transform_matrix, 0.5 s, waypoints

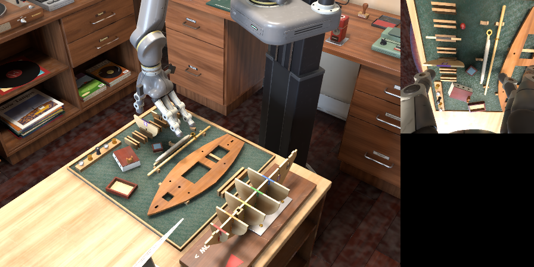R 519 92 939, 0 2 -100, -39 92 2, 146, tips 0 -86 176, 30 124 157, 0 84 178, -30 125 157. Base. Camera 888 1158 1806, -34 -69 -64, -89 46 -2
matrix: -0.920 -0.391 -0.001 0.519 -0.391 0.920 0.018 0.092 -0.006 0.017 -1.000 0.939; gripper: 0.146; thumb: 0.000 -0.086 0.176; index: 0.030 0.124 0.157; middle: 0.000 0.084 0.178; ring: -0.030 0.125 0.157
base: 0.000 0.000 0.000

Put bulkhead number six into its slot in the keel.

matrix: -0.924 -0.383 -0.005 0.542 -0.383 0.924 0.013 0.029 -0.001 0.014 -1.000 0.923; gripper: 0.145; index: 0.030 0.125 0.157; middle: 0.000 0.083 0.178
